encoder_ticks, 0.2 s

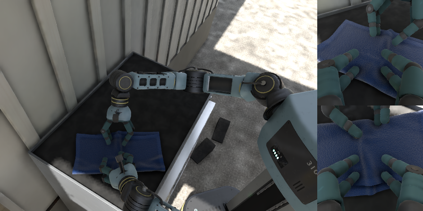R joints 45 47 -26 76 84 -90 30, 566 -297 28, 18 54 -82, 95 -32 0, 39, tips 19 -27 131, 19 28 131, -19 30 131, -19 -29 131. L joints 68 -8 -68 41 -81 45 -143, 591 -211 31, 17 -83 -54, -98 -19 -1, 39, tips 19 27 131, 19 -28 131, -19 -29 131, -19 29 131. Torso joints 733. Camera 618 143 793, -25 -57 -78, -95 28 10
2559,2578,1757,2912,3008,1026,2391,39,19,-27,131,19,28,131,-19,30,131,-19,-29,131,2822,1952,1278,2510,1122,2555,425,39,19,27,131,19,-28,131,-19,-29,131,-19,29,131,733

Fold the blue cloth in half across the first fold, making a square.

2561,2576,1756,2906,3007,1026,2388,32,19,-25,131,19,24,131,-19,25,131,-19,-24,131,2823,1942,1281,2491,1126,2558,414,32,19,25,131,19,-25,131,-19,-24,131,-19,24,131,732
